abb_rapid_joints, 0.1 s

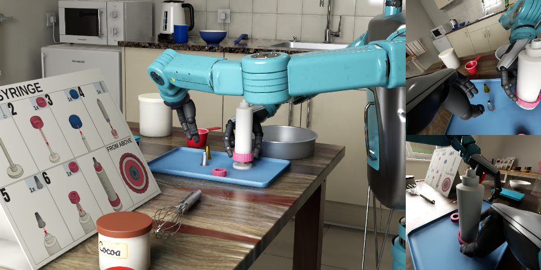R joints 68 33 -76 123 29 -60 93, 469 37 39, -10 60 -79, 99 17 1, 29, tips 15 16 124, 17 75 125, 6 45 63. L joints 98 25 -85 66 119 -66 -31, 587 55 82, -32 -12 -94, -34 94 0, 28, tips 15 -25 124, 21 -68 125, 4 -68 125. Torso joints 167. Base. Camera 332 1497 429, 16 -96 -23, -99 -16 1
T_ROB_R: MoveAbsJ [68.3,32.9,-75.6,123.5,28.7,-59.6,93.2], vmax, fine, tool0;
T_ROB_R: g_MoveTo 29.3;
T_ROB_R: Set_thumb [15.0,15.7,124.1];
T_ROB_R: Set_index [16.9,75.1,125.2];
T_ROB_R: Set_middle [6.1,44.9,63.1];
T_ROB_L: MoveAbsJ [98.0,24.6,-85.4,65.5,119.1,-66.0,-31.2], vmax, fine, tool0;
T_ROB_L: g_MoveTo 28.1;
T_ROB_L: Set_thumb [15.2,-25.2,124.0];
T_ROB_L: Set_index [21.1,-68.2,125.3];
T_ROB_L: Set_middle [3.9,-68.4,125.4];
Set_torso [167.3];
Set_base [0.0,0.0,0.0];

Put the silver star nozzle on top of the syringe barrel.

T_ROB_R: MoveAbsJ [68.1,32.8,-75.8,123.3,28.5,-59.5,93.1], vmax, fine, tool0;
T_ROB_R: g_MoveTo 14.2;
T_ROB_R: Set_thumb [16.4,42.8,118.0];
T_ROB_R: Set_index [18.7,47.6,117.6];
T_ROB_L: MoveAbsJ [97.8,24.9,-86.1,66.4,119.2,-65.0,-31.0], vmax, fine, tool0;
T_ROB_L: g_MoveTo 28.6;
T_ROB_L: Set_thumb [15.3,-24.9,124.1];
T_ROB_L: Set_index [21.0,-68.5,125.3];
T_ROB_L: Set_middle [3.9,-68.5,125.2];
